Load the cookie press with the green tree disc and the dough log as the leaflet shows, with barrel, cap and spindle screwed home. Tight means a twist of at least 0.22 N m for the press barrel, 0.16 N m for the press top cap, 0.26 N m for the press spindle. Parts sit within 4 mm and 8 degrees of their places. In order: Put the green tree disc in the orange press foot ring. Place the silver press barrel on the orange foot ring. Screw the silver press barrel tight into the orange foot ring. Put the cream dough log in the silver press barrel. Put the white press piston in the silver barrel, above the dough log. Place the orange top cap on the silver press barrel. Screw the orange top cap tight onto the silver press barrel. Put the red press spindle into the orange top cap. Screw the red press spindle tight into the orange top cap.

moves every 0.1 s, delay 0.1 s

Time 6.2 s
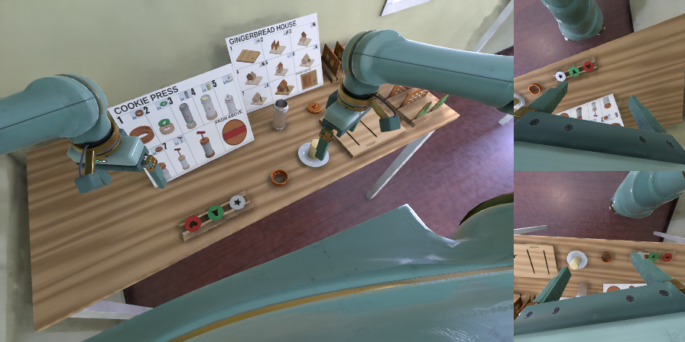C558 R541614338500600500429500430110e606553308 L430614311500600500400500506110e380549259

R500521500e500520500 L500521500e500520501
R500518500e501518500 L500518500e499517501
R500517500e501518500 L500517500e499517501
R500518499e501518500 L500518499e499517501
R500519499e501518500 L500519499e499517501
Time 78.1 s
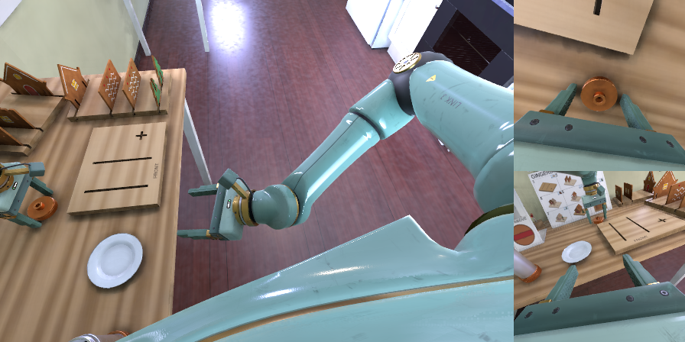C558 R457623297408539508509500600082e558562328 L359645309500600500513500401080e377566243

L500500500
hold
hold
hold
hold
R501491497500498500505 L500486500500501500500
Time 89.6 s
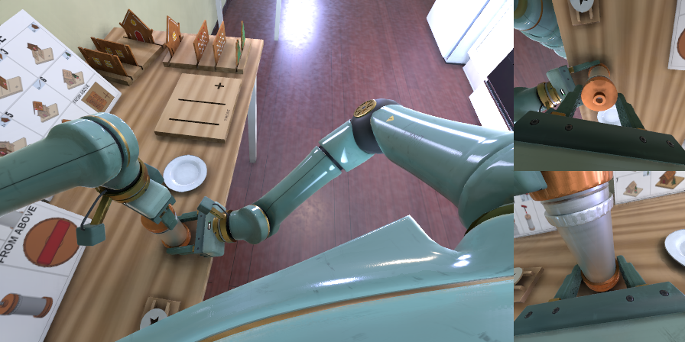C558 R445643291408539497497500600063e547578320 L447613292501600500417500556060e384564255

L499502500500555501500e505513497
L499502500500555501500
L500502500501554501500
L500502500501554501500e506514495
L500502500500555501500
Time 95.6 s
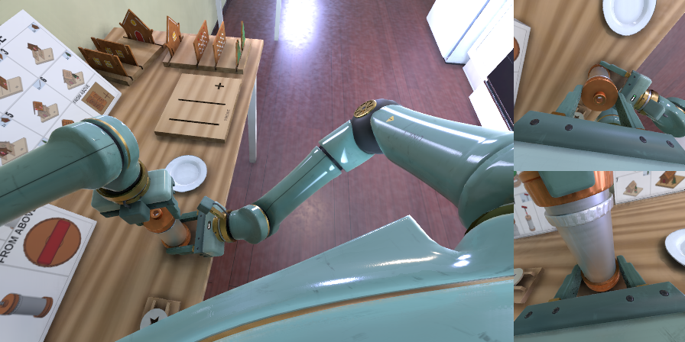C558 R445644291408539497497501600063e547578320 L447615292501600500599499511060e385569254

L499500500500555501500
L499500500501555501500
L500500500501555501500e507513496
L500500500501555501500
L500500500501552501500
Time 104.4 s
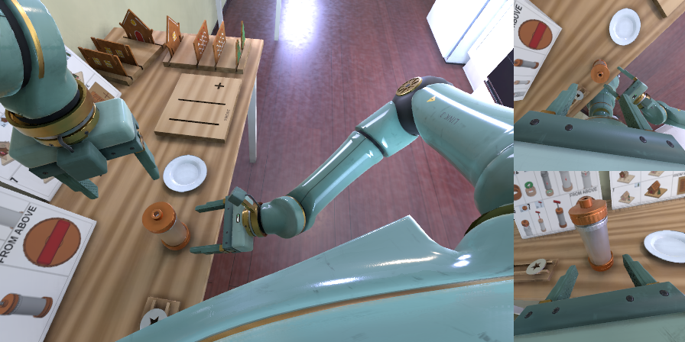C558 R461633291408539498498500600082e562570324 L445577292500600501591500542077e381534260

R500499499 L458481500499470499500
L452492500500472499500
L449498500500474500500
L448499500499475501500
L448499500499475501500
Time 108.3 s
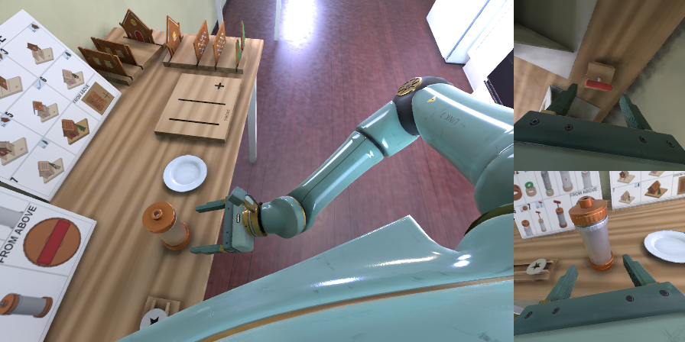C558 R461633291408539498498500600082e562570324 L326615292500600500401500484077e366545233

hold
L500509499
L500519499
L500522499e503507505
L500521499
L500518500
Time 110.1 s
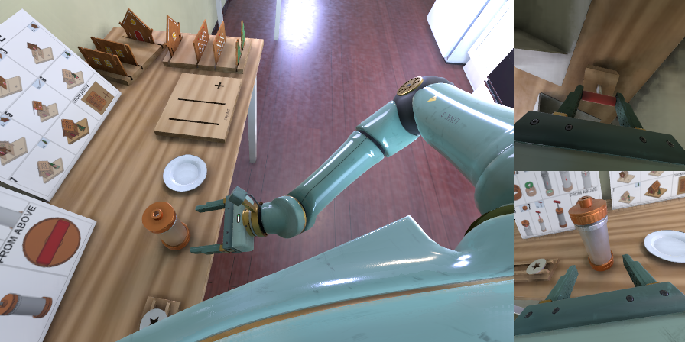C558 R461633291408539498498500600082e563570324 L326628292500600500401500484057e368551237

R498461502500499517500e518501494 L501465500
R497455502499499521500e517503494 L501461500
R498460501499499519500 L500452500
R499471501500499514500 L500445499
R499483501500500508500 L501440499
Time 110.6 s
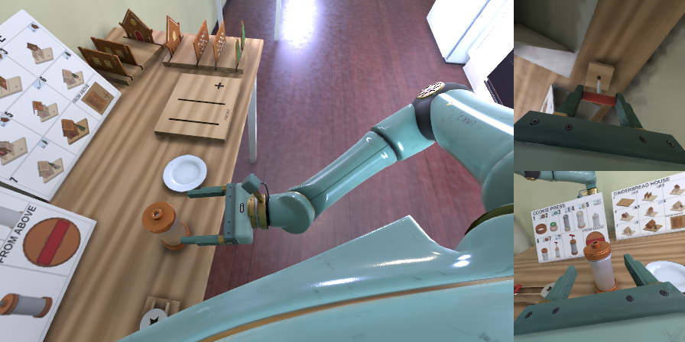C558 R460613292400508497496500600086e571571321 L326606291500600500401500484057e365539230

L501439500
R500499500500500501500 L504440503
L511443507e503474506
L524453515e504477507
R501499499 L538465524500501500500e506482511
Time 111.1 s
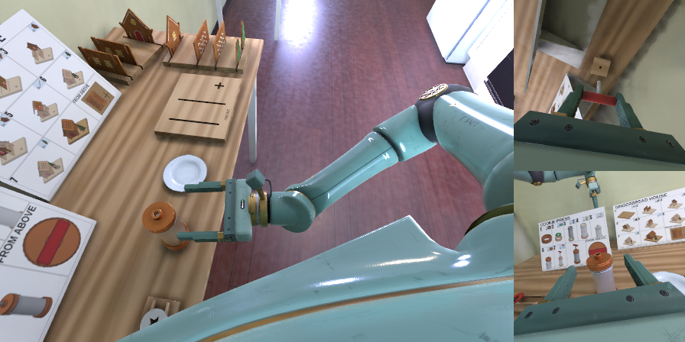C558 R459611293400503496496500600086e571572321 L328577293500600500401500484057e365528230

L547481530e507487514
L550493532
L551499532500500499500
L553499532
L554499529
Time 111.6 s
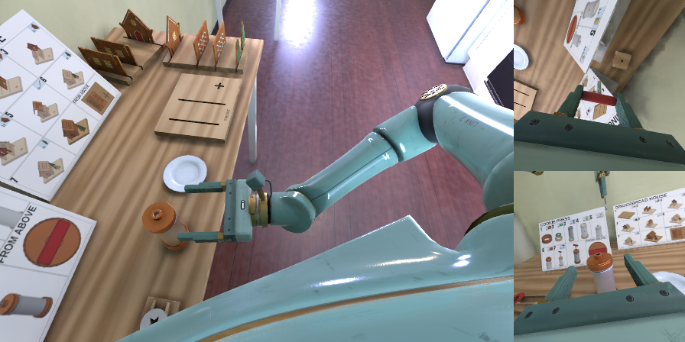C558 R460611293400504496496500600086e571572321 L355568310500600500401500485057e370522241

L555499524
L558499518
L559499512
L560499503500501499500
L560499495
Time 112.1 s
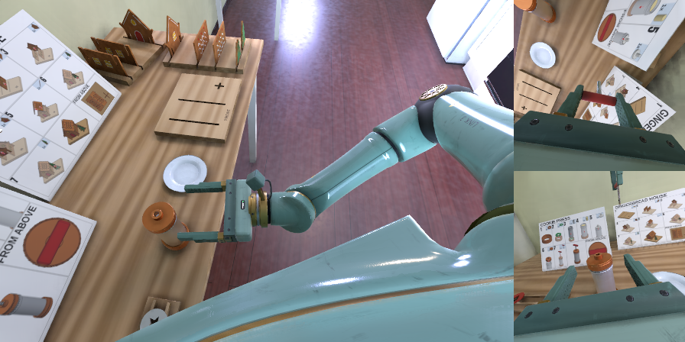C558 R459611293400503496496500600086e571572321 L382568320499600500401499485057e374519248

L559499487
L557499481
L555499475
R500500500 L553500471
L552499468
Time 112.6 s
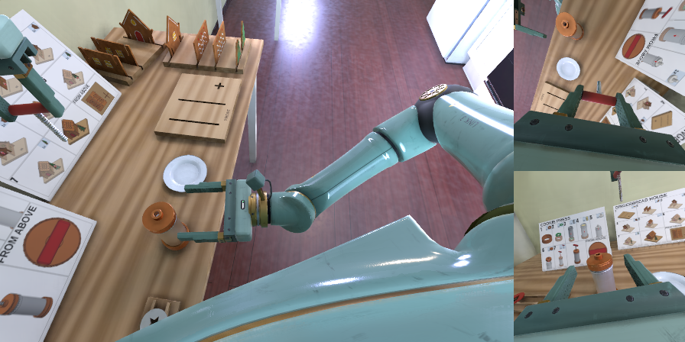C558 R459611293400503496496500600086e571572321 L417568312500600501401500486057e378513250

L552500468
L550508469
L546518472
L535534479500501499500
L522545487
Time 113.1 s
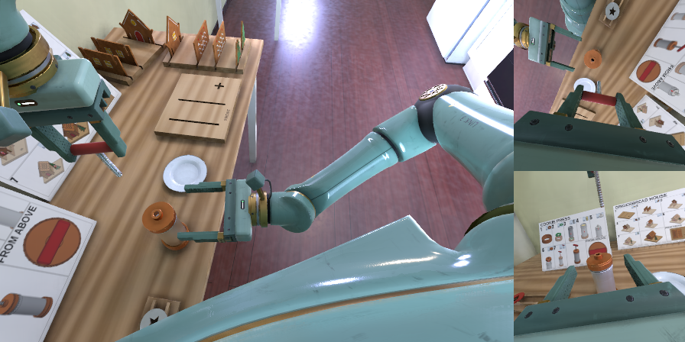C558 R459611293400503496496500600086e571572321 L441572297500600501401500486057e382509255

L510542493
L503532498
L500517499
hold
L500500500
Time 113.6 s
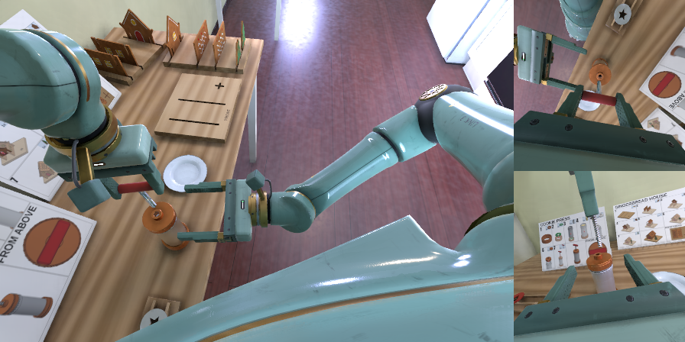C558 R459611293400504496496500600086e571572321 L447590294500600501401501487057e384519261

hold
hold
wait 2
R491505498500500500494 L500505495499500500500
R482510497500500500491 L501509492
R476511496 L500508494
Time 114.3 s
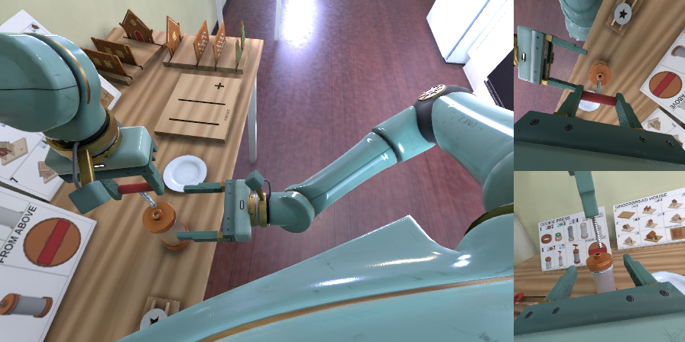C558 R457612292400503496496500600077e567574320 L447592293500600500401500487057e383520261

R475509497 L500504497
R477504498 L500503499499500501500
R481501499
R489500499 L501502500
L500503500
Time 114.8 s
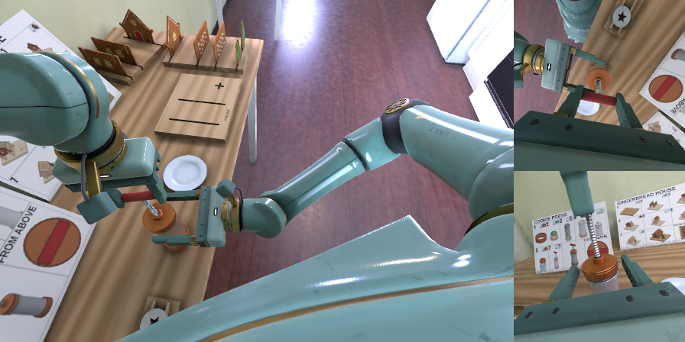C558 R446615291400503496496500600077e558578319 L447594292500600499401500487057e384521262

L500503499
R501500500 L500502499
hold
hold
hold
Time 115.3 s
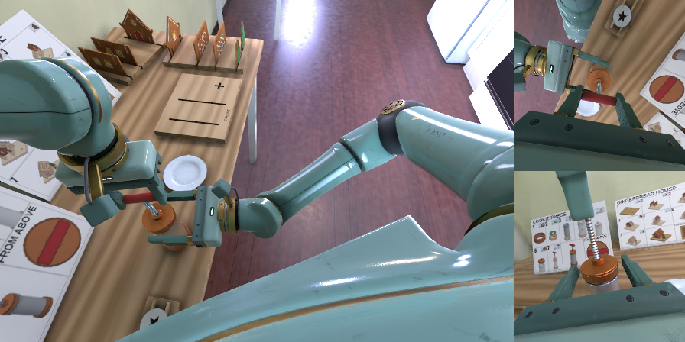C558 R445616291400504496496500600077e557578319 L447595292500600499401500487057e384522262

hold
R500500501500500500475
hold
R500499500
hold
L500500500500502500500
L500501500500511500500
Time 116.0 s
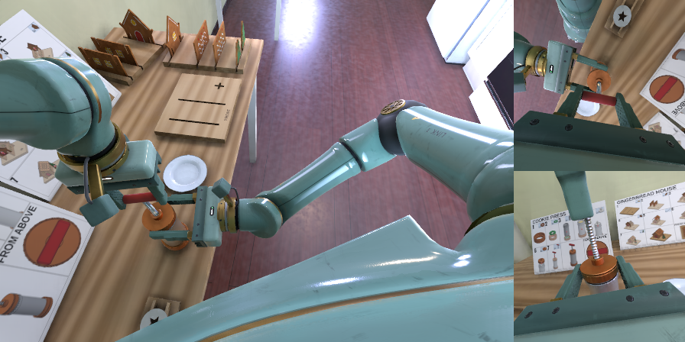C558 R445616291400504496496500600060e557578319 L447595292500600499401500487057e384522262

R500499500500500500490 L500501500500522500500
R500500500 L499502500500535500500
L499503500500546500500
L499503500500551500500
L499504501500551500500
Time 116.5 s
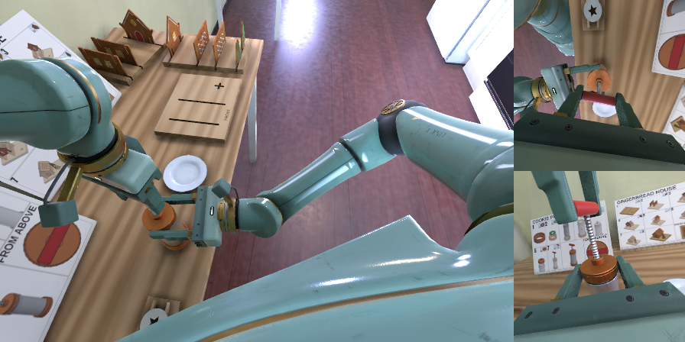C558 R445616292400504496496500600060e557578320 L446595292499600499411500545057e383526262

L499504501500551500500
L500504501500552500500
L500504501500552500500e499520500
Re497498502 L500503501500550500500e499521500
L500503501500540500500
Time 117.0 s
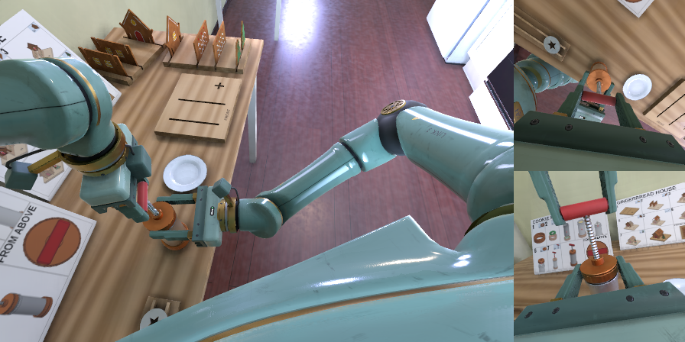C558 R445615291400503496496500600060e557578320 L446595292499600500494500600057e382535261

L500504500500529500521
L500503500500517500500
hold
R500501500
L499499500
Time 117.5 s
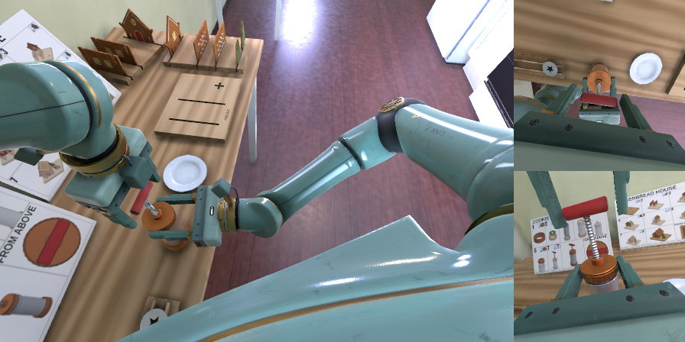C558 R445616291400504496496500600060e557578320 L446596293499600500522500598078e382538261

L492496500
L485493500500500499500
L487495492
L494498485
L504500490
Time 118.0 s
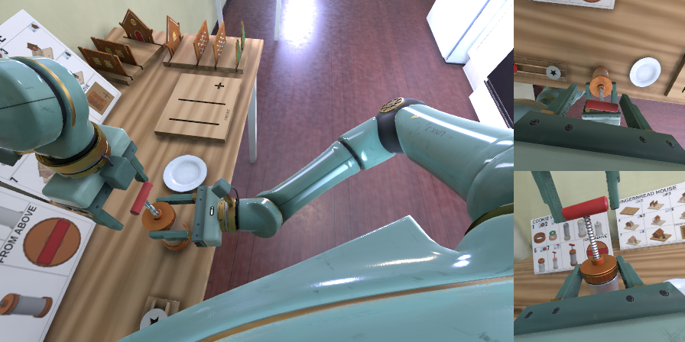C558 R445616291400503496496500600060e557578320 L441594289500600501522500598078e377537256

L511500497
L517500495
L521500489
L521500481
L516500476
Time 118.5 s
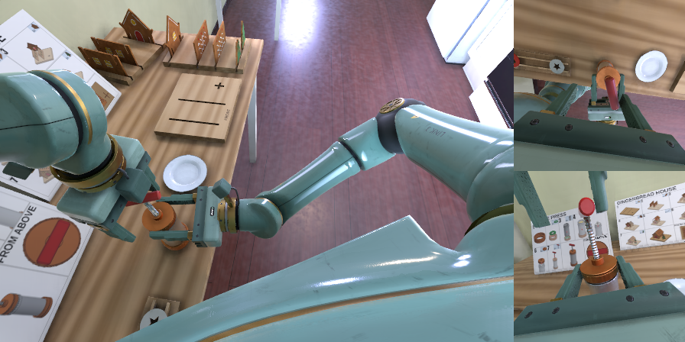C558 R445616291400503496496500600060e557578320 L449595286499600501522500598078e381536260

L504501476
R500500500499500500500 L492501478
L482500483
L477500490
L477500501e484506478
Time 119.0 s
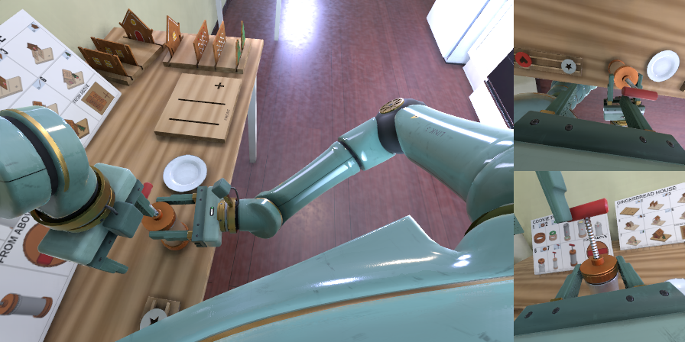C558 R445616291400503496496500600060e557578320 L447595275500600501522499598078e378535257

L478500512
R501501500 L481501521
L487501524
L499500524
L510500521
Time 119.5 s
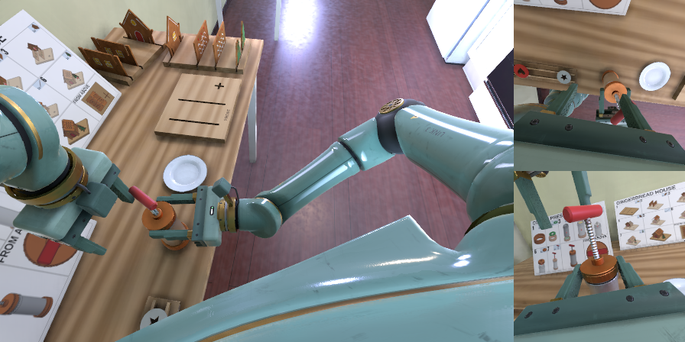C558 R445616292400503497497501600060e557578320 L437596283500600500522500598077e373538249

L519500515
L524500507
L524500495
L522500484
L517500478
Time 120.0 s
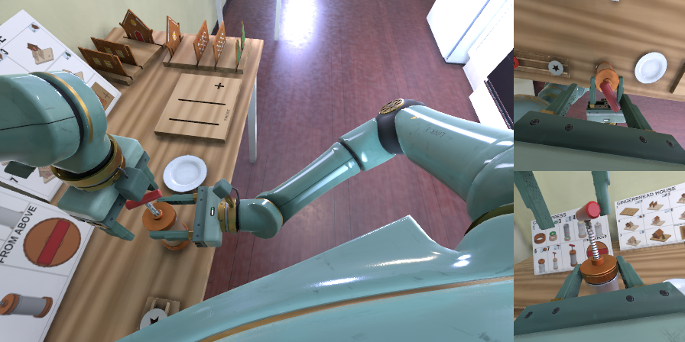C558 R445616291400503497497500600060e557578320 L448596287499600500522500598078e380537259

L510501476
L499501477
L487500479
L479500486
L476500496e481505476
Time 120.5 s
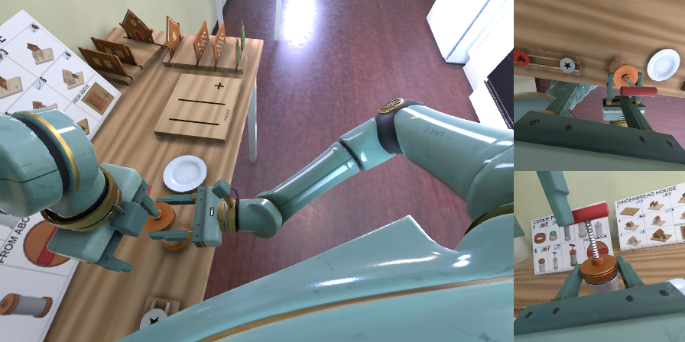C558 R445616291400503496496500600060e557578320 L448596275500600501522499598078e379536258

L476501508e486507480
L478501518
L485500523
L493500524
L506500522
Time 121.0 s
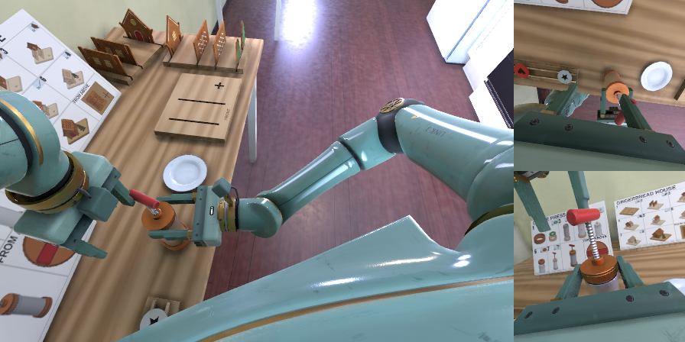C558 R445615292400503497497501600060e557578320 L438596282500600500522500598077e373538249

L516500518
L522500511
L524500501
L524500489
L522501480
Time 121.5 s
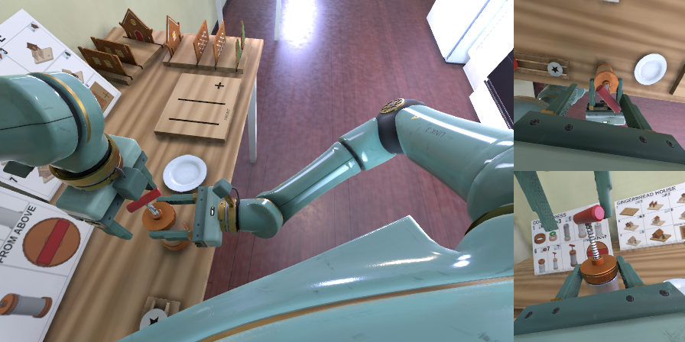C558 R445615291400503497497500600060e557578320 L447596287499600500521500598078e380537259

L514501476
L503500476
L491500478
L482500483
L477501492
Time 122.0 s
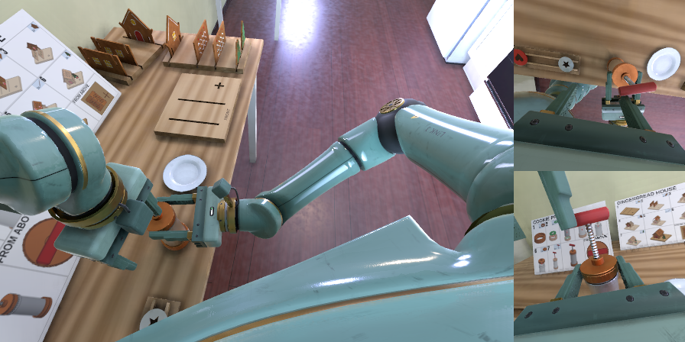C558 R445615291400503496496500600060e557578320 L449597276500600501522499598078e380536259

L476501502e483506477
L476500513
L478500521
L489501524
L501501523
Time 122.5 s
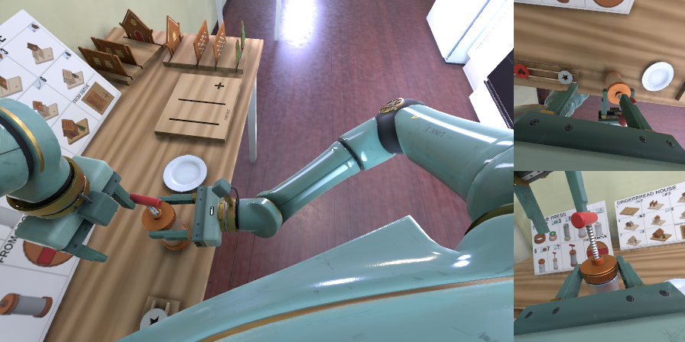C558 R445616292400503497497501600060e557578320 L437597282500600500522500598077e373539249

L513500520
L520500515
L523500505
L524500495
L523500484
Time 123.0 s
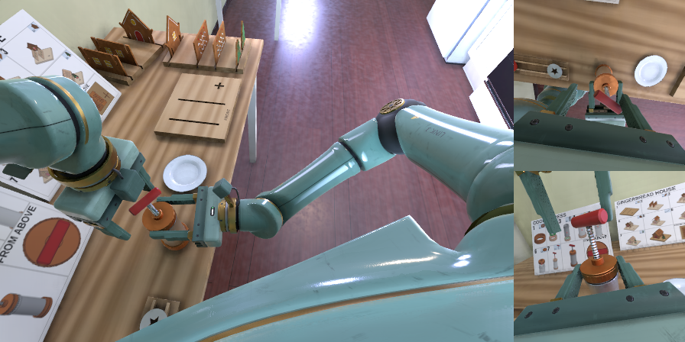C558 R445616291400503497497500600060e557578320 L445598288499600500521500598078e379538258

L520500478
L509500476
L497501477
L490500482
L489500488
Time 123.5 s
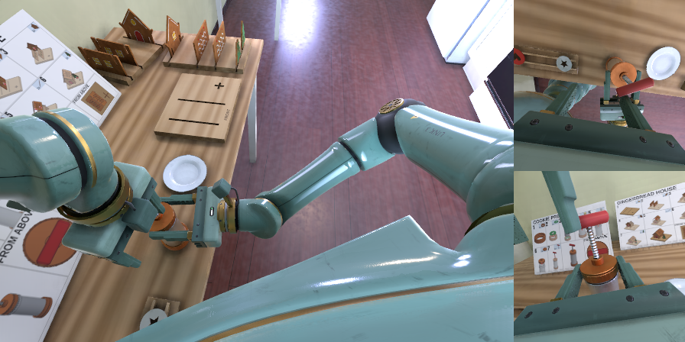C558 R445616291400503496496500600060e557578320 L450598276500600501522499598078e380537259

L492500494
hold
hold
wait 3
L500500501
hold
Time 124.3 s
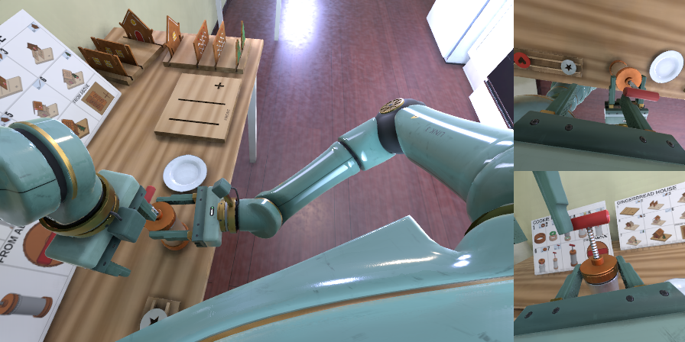C558 R445616291400503496496500600060e557578320 L448598275500600500522500598078e378537257

hold
hold
R500500500500500500522 L501490504e502496502
L502482510500500500503
R500500500 L501485524500500500503
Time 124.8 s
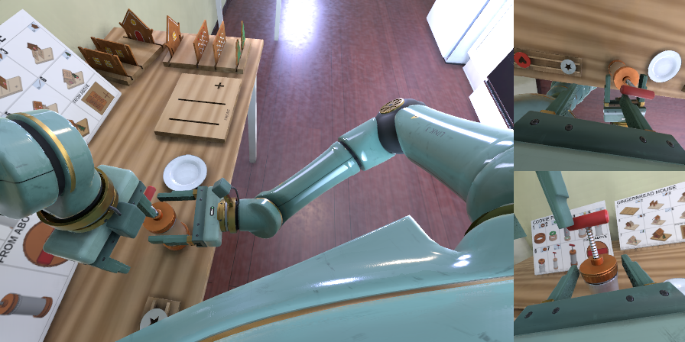C558 R445616291400503496496501600082e557578320 L448594277500600500522500598081e379535257

R500502500501500499500 L498494535500500500495
R500510500501500495500 L496498536
R500520499501500491500 L497499529
R500530499500500487500 L498499516
R501536499500500484500
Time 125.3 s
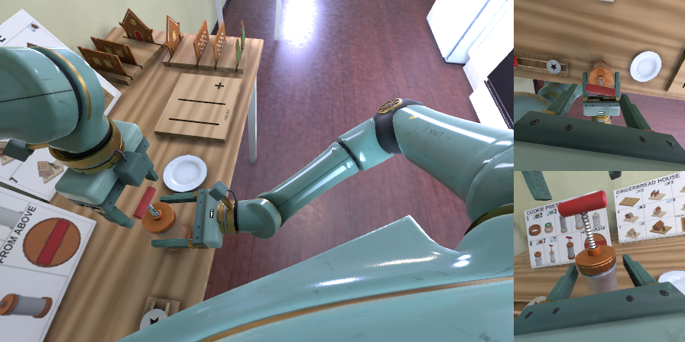C558 R445622291401512496496500600082e556578320 L447592292500600500522501598076e382534261

R501539499501500483500e483495504
R501538500501500484500
R501532500500501488500
R501525499500501492500
R501514500
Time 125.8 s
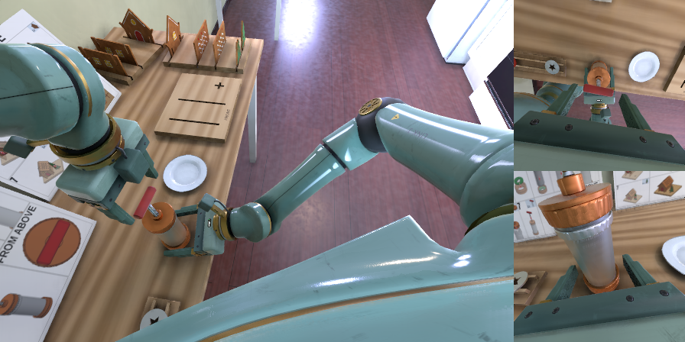C558 R445641291407537497497500600082e549578320 L447592292500600500522500598076e382534261

hold
hold
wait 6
L501500500
hold
L501499499
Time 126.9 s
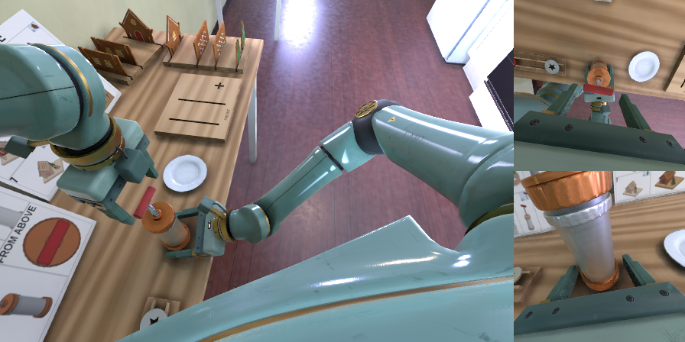C558 R445643291408539497497500600082e547578320 L447592293500600500522500598076e382535261

hold
hold
R499500499500499500503 L500507499
R499500499500499500473 L500514498
L500515498500499500500
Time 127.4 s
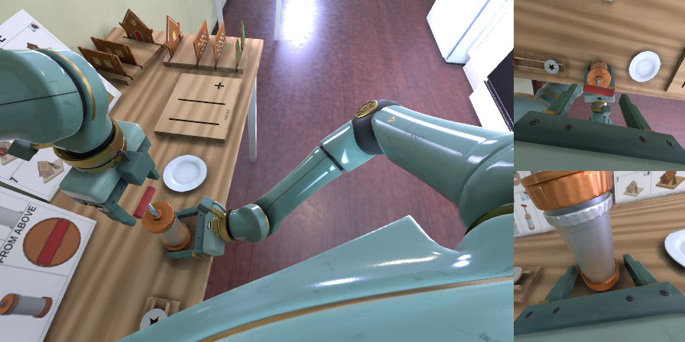C558 R445644291408539496496500600085e547578320 L447594292500600500522500598076e382535261

L500512499
R500499499 L501507499501500500500
L501502499501500500473
hold
hold
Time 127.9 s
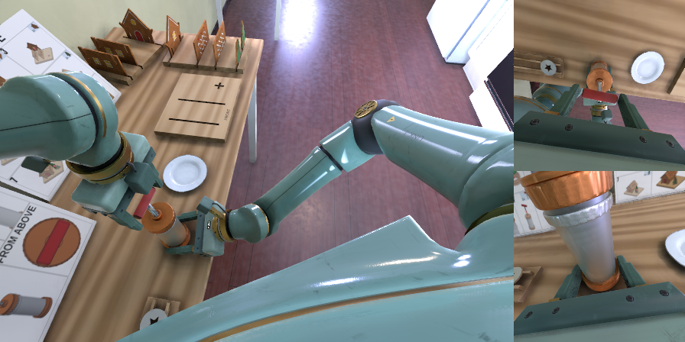C558 R445644291408539496496500600063e547578320 L447599292500600501521499598058e382539261

hold
L500500500500502500500
L500500500500511500500
R500499500500500500500 L500500499500521500500
L500500499500532500500e501512499
L500500500500539500500
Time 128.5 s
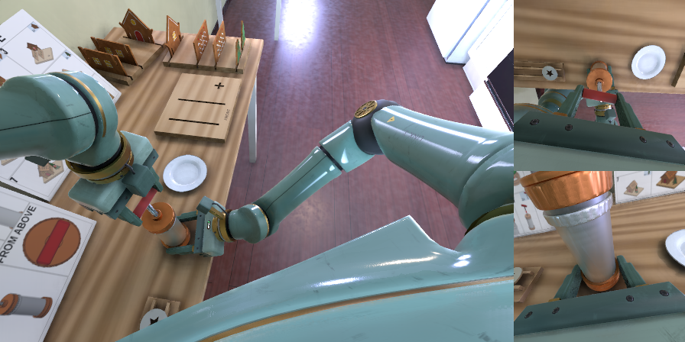C558 R445644291408539496496500600063e547578320 L447599292500600501537499593057e382540260

L500500500500542500500
R500499499 L500500499500542500500
L500500499500536501500
L501500499500527501500
L501500500500515500500
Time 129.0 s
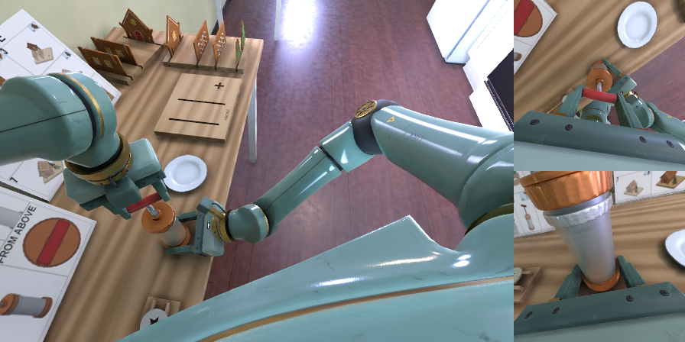C558 R445644291408539496496500600063e547578319 L447599292500600501590500544057e382547260

hold
L500500500
hold
L500500500500501500500
L500500500500509500500e501506499
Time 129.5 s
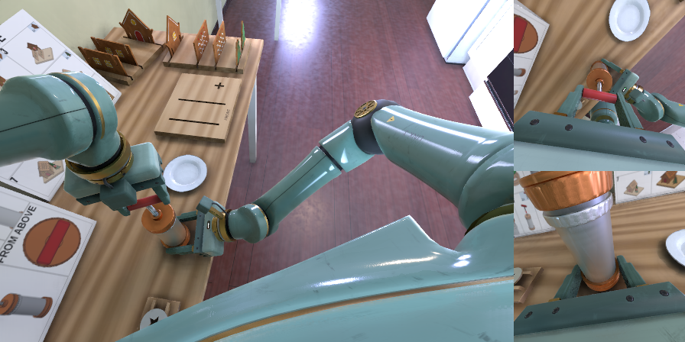C558 R445644291408539496496500600063e547578320 L447599292500600501595500532057e382548260

L501500500500517500500
L501500499500520500500
L500500499500521500500
L500500500500521500500
L500500500500521500500
